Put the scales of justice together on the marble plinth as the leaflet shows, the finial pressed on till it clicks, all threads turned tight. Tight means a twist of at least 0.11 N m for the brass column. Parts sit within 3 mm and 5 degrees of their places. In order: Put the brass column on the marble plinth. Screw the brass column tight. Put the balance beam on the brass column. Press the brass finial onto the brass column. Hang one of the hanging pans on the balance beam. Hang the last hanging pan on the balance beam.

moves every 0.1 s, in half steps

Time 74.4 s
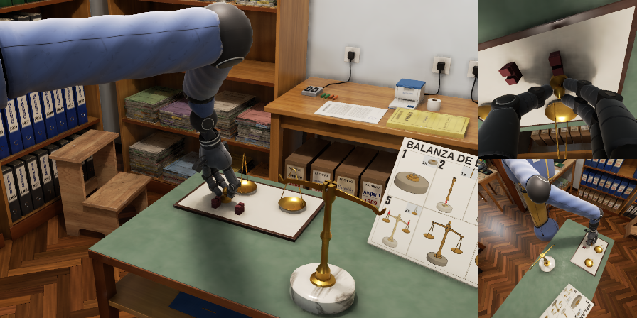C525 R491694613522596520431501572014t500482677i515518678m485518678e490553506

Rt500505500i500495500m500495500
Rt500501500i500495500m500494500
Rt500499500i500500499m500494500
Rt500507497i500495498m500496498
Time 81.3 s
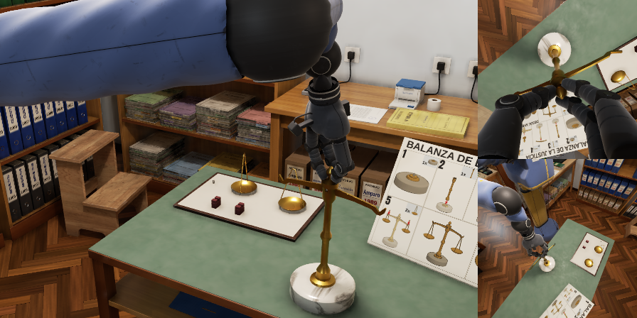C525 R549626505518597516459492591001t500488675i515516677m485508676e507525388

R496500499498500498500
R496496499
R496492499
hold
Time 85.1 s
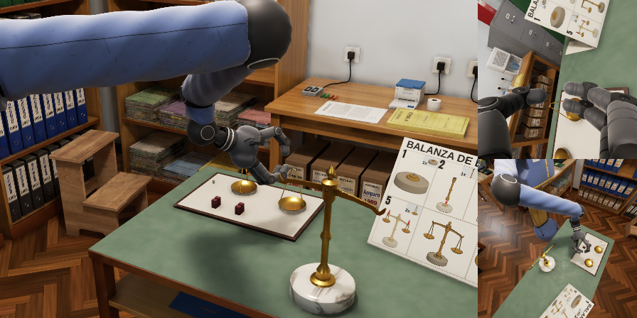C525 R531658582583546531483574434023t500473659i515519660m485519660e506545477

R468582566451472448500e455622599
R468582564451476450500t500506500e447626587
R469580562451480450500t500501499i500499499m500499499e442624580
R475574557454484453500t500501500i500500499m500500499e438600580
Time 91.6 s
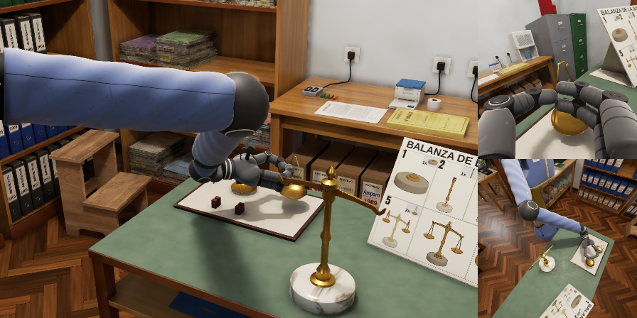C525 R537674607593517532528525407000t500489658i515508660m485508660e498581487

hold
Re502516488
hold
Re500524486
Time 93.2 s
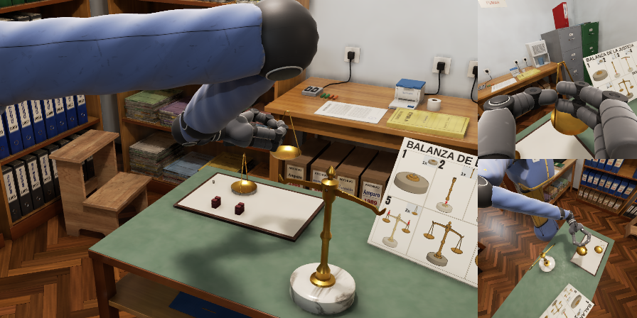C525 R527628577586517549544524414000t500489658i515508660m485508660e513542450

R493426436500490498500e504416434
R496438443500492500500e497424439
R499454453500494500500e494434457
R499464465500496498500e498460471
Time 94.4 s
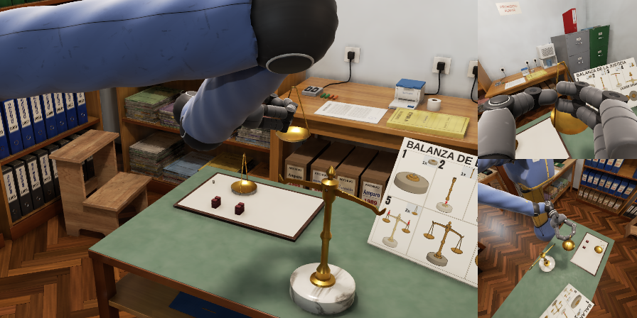C525 R528605549577518561556524421000t500489658i515507660m485507660e512529410

R511458423502488498500e475536339
R515464427500490498500
R514468431500488500500
R514470435500488500500
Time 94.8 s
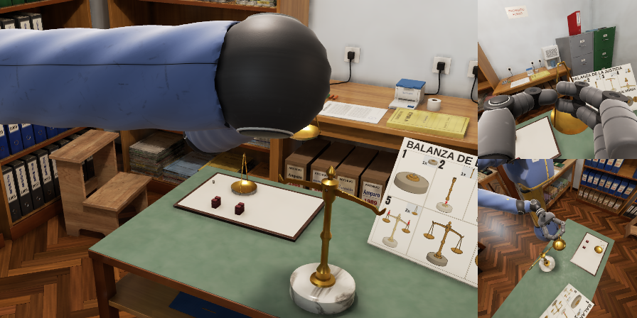C525 R531598533572517567563524426000t500489658i515507660m485507660e505536377

R513474437500490500500
R515480440500490500500
R515480440500490500500
R518482436500488500500
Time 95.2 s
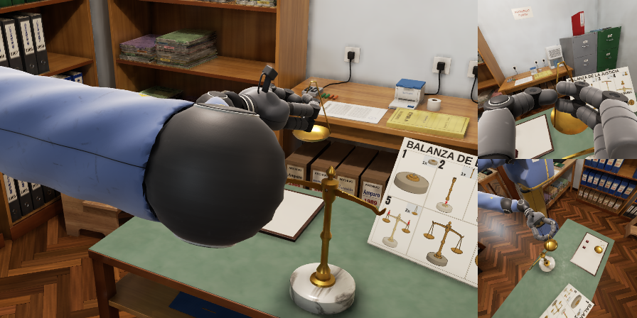C525 R534594522569517571567524430000t500489658i515507660m485507660e493549351

R520482430500488500500e418588385
R523484425500488500500e416566399
R529482415498488500500e408554398
R535480402500486500500e399550400
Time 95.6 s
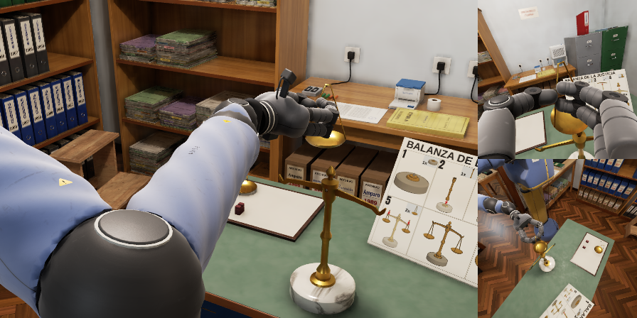C525 R540591505562517577573524436000t500489658i515507660m485507660e477564331

R535482400500484500500e406528413
R537484400500484500500e416500427
R537484398500484500500e421482434
R539484399500484498500e428468441
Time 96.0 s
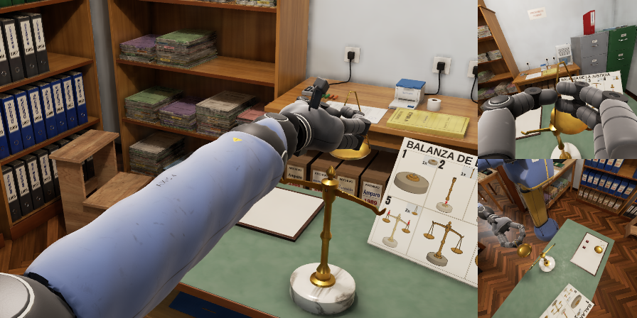C525 R548588483552517583580525445000t500489658i515507660m485507660e458565314

R539488401500482498500e440462455
R539490403500482500500e451458464
R537494410500482500500e465452475
R536502418498482500500e480450485
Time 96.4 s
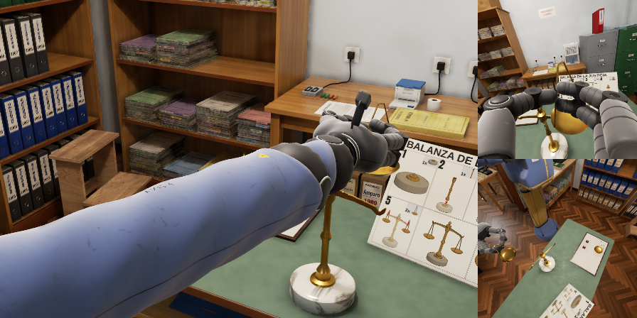C525 R556587463541517590586524456000t500489658i515507660m485507660e447556306

R535504426500482498500
R538516433500478500500e509452507
R542528437500474500500e531450521
R547542442498470500500e550458534
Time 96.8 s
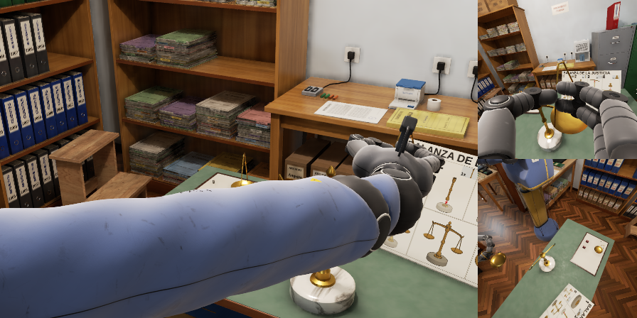C525 R563591451528518594592524468000t500489658i515507660m485507660e448547307

R550564465500464498500e581486556
R547594497500460500500e613516581
R540610530500460500500e623536601
R530610555500464500500e619552609
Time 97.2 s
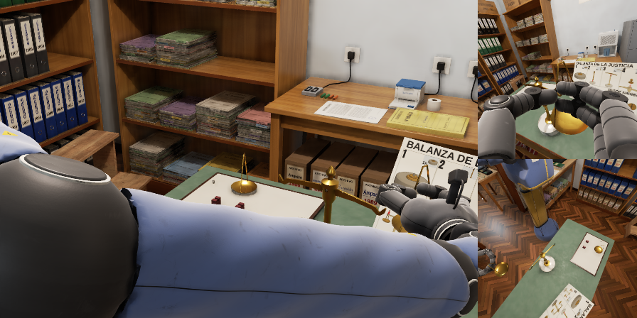C525 R573612449498517598597524498000t500489658i515507660m485507660e468547321

R518604571500468500500
R511592578498472498500
R505586576498478498500
R504576569500482500500
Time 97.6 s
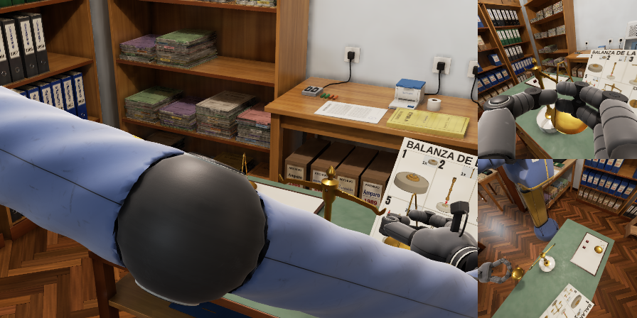C525 R576633464479518596596524516000t500489658i515507660m485507660e488557344

R501570565500482500500
R497564564500482500500e564580627
R493558562500486500500e551586623
R485538550500490500500
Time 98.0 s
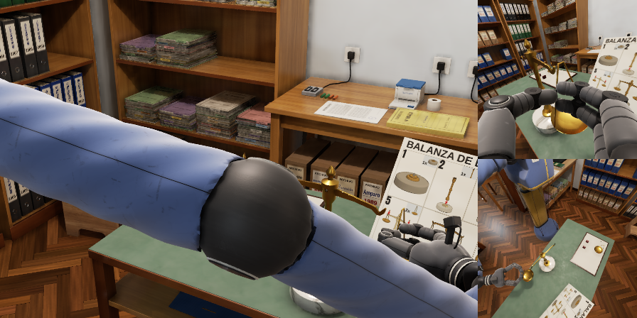C525 R577647476468518593593525528000t500489658i515507660m485507660e501569368

R475516535
R477498517
hold
hold
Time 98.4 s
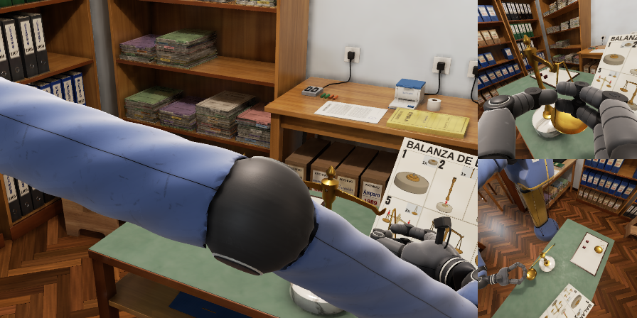C525 R574648480467518593593524529000t500489658i515507660m485507660e503571371

hold
R492492511498502500500
R488488512496506499500
R482488514496506497500
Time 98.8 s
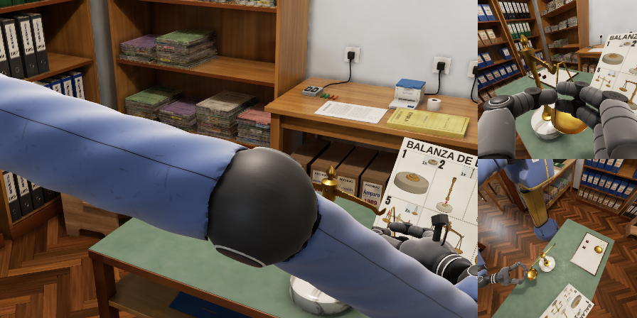C525 R574648481468519593593525527000t500489658i515507660m485507660e503568371

R474490514496504497500
R471496518498502500500e498494488
R475502517e501504494
R480510509e503514507
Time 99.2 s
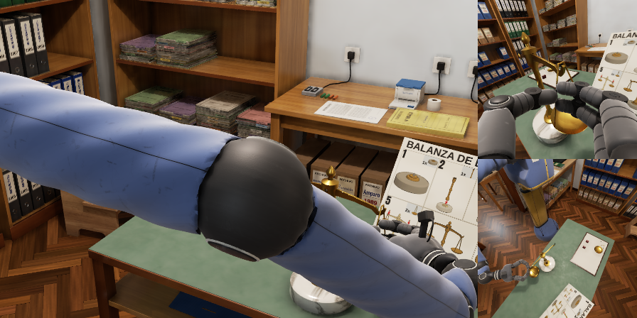C525 R569649485470520593594525525000t500489658i515507660m485507660e501563367

R487512506e506520517
R492516503e509522520
R493514503
R492508503
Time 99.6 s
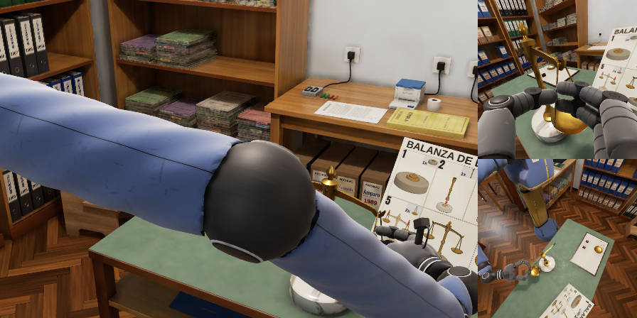C525 R569653485470520593594525525000t500489658i515507660m485507660e502565369

hold
hold
hold
hold
R496494499t500501499i500498498m500499499
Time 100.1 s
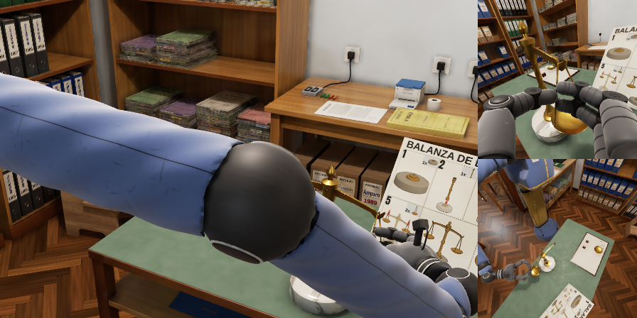C525 R568654485470520593594525525000t500489658i515507660m485507660e502565369

Rt500501500i500499500m500499500
R496492499t500498500i500502500m500502500
Rt500497500i500503500m500503500
Rt500495500i500505500m500505500
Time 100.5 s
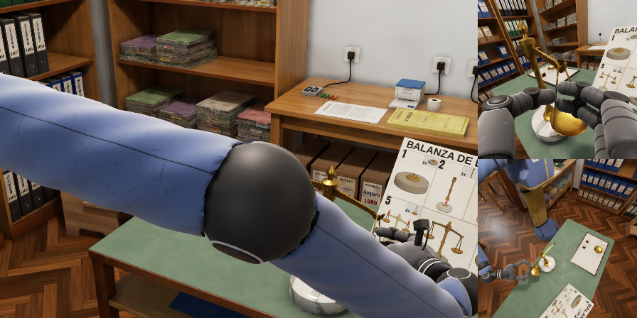C525 R569654485470520593594525525000t500486658i515509660m485509660e502565369

Rt500491500i500510500m500511500
Ri500510500m500511500
hold
hold
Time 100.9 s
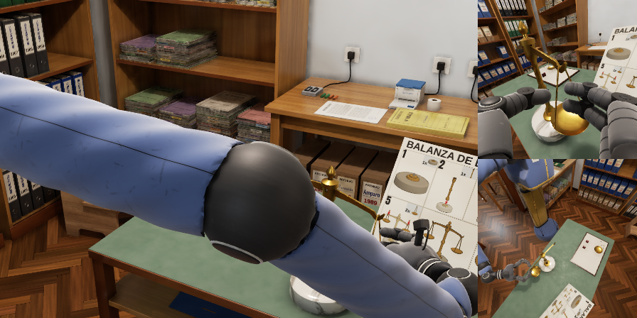C525 R569654485470520593594525525019t500479658i515519660m485520660e502565369

Rm500501500
hold
hold
R494492501
R493490503
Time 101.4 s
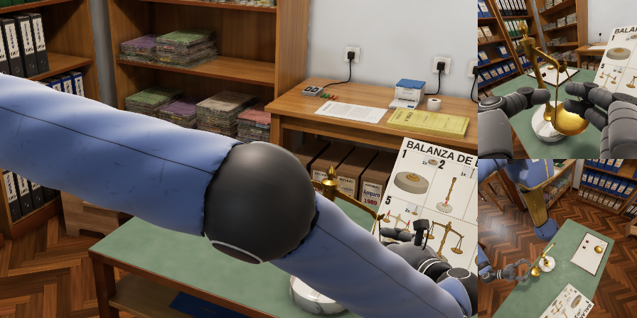C525 R569654485470520593594525525020t500478658i515520660m485521660e502565369

hold
hold
hold
R500490488t500501500m500499500
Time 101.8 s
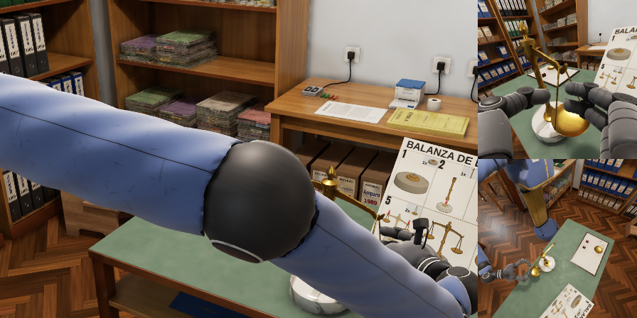C525 R568653485470520593594525525020t500478658i515520660m485521660e502565369

R502488472t500503499i500498500m500497499
R498484459498502502500t500502500i500499500m500499500
R484480457497504504500t500503499i500497499m500497499
R455480473496506512500t500499500i500501500m500500501
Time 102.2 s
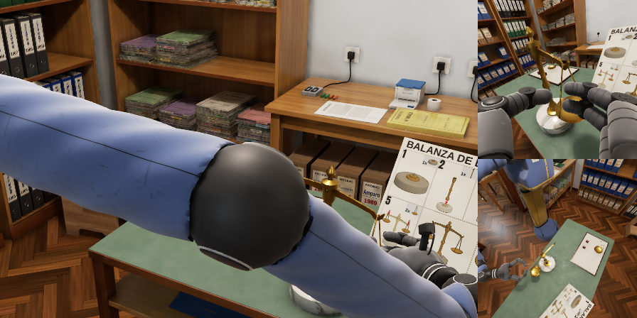C525 R568651477472521594593528522015t500481658i515518659m485518660e499563363

R424484495493510519500t500499500i500500501m500500501e464478430
R398486519492516527500t500499501i500500501m500501500
R382488533489520533500
R381494551488522541500
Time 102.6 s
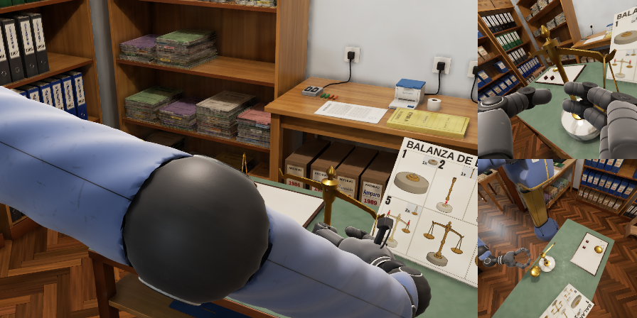C525 R546649483479521596587548509016t500480659i515519660m485519660e489559346

R389500567487524547500
R401506582489526549500
R411508594490528551500
R422510602492528553500
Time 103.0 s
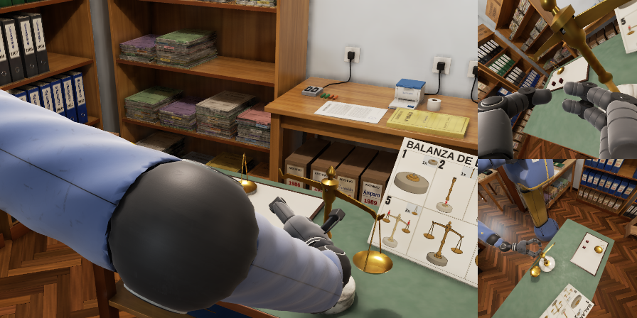C525 R527651501490522597564576489016t500480659i515518660m485519660e487558343

R427510609494528554500
R437514612496530554500e549510576
R444514617496530554500
R452514620498530554500
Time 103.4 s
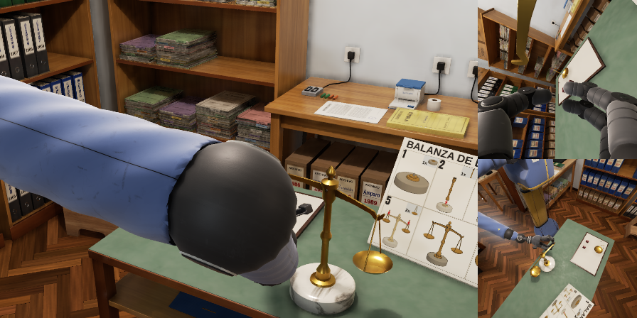C525 R517654521500523597531592478016t500480659i515518660m485519660e496560357

R454520621500532555500
R458518621502532553500
R462518622504532553500
R464520622506534555500e538542629
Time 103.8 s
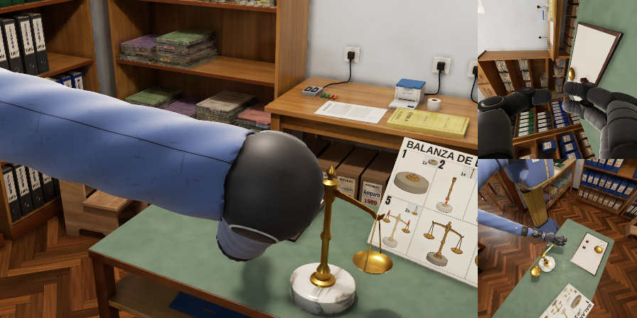C525 R508659550513525596483596477016t500480659i515518660m485519660e506567380

R462524624508534556500e531546632
R464526624510536556500e523554635
R466528622512536558500e513562633
R466528622515538561500e503570632
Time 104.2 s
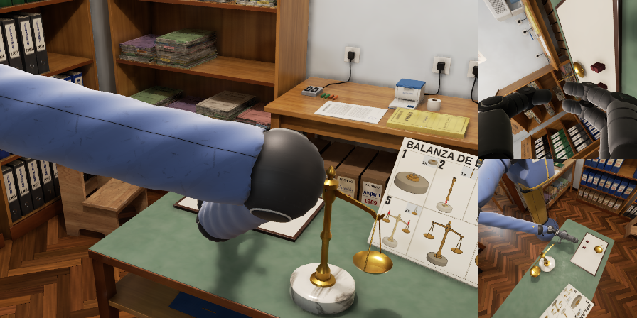C525 R503664572524526594446584490016t500480659i515518660m485519660e511577407

R468530623517540563500e493576630
R470534619519542563500e483580627
R473534617523542562500e474584623
R476538610525542560500e465588614
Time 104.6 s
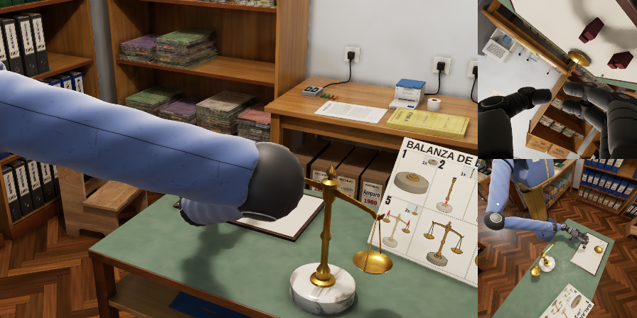C525 R498672597538527588416551520016t500480659i515518660m485519660e509593433

R481538602528542559500e457592603
R489534587525536550500e457580585
R495530572520528539500e460566567
R505520551513518522500e471542546
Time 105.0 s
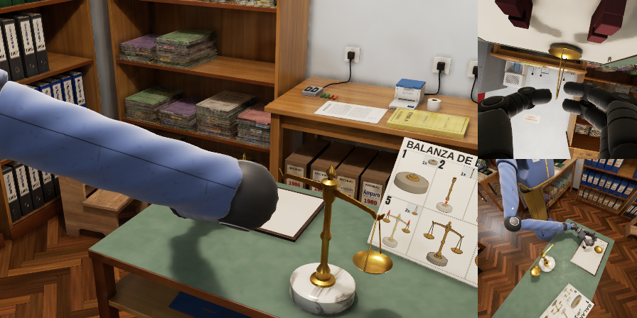C525 R496680618550529582413511549016t500480659i515518660m485519660e501609451

R509514536504508511500
R508504517
R501500506
hold
hold
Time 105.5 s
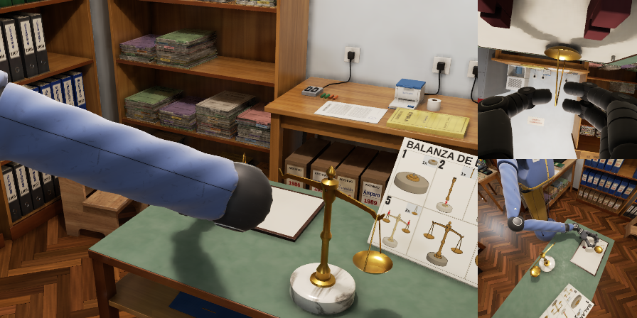C525 R498682621550529581414508551016t500480659i515518660m485519660e498612455

hold
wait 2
R498500498
hold
hold
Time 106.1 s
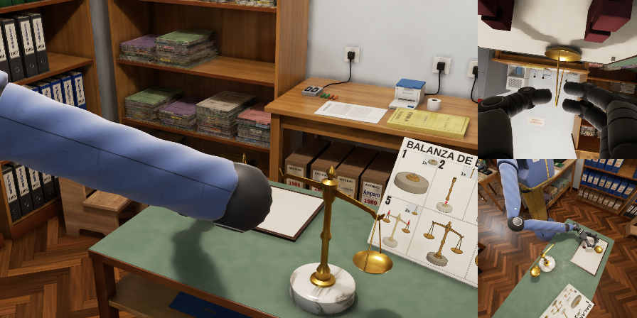C525 R498682621550529581414508551016t500480659i515518660m485519660e498612455

hold
R503498510502502500500
R507500519
R510502526
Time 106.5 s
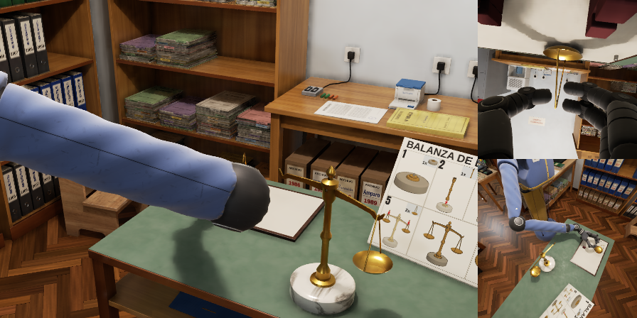C525 R499683623551529581415507551016t500480659i515518660m485519660e498613457

R513504524
R511502524
R510502518
R505500509
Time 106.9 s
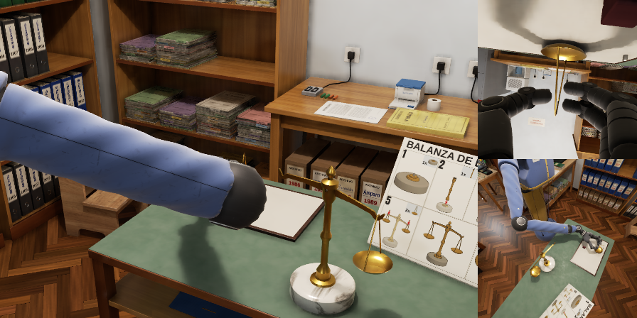C525 R502684628551529581415507551016t500480659i515518660m485519660e496614460

R500498502
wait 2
R498498500t500504500i500496500m500496500
R500498502t500505500i500495500m500495500
Rt500505500i500495500m500495500
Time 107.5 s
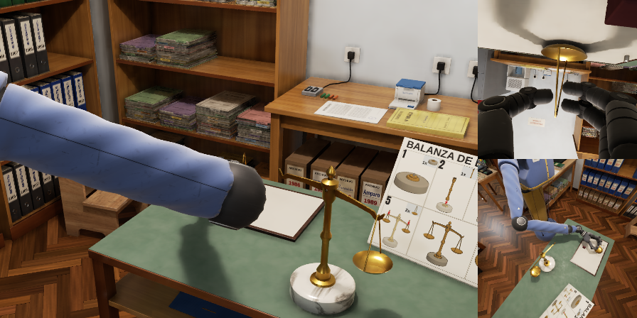C525 R502684628551529581415507551012t500482659i515517660m485517660e496614461

Rt500504500i500495500m500495500
Rt500503500i500495500m500495500
Rt500503500i500495500m500495500
Rt500504500i500495500m500495500
